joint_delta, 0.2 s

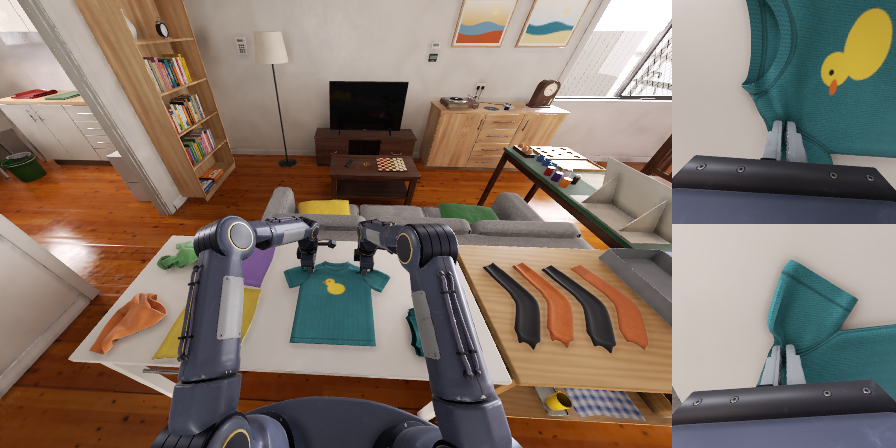R joints -17 69 -13 62 -9 54 107, 605 -77 864, 0 0 -100, -100 0 0, 6. L joints 0 65 10 66 -36 56 -63, 604 133 864, 1 -1 -100, -100 -1 -1, 5. Torso joints 574. Base. Camera 57 5 1596, 75 4 -66, 5 -100 0

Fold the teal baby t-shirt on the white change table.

R500504499500500498501494 L500502499500499499500501 B500500500
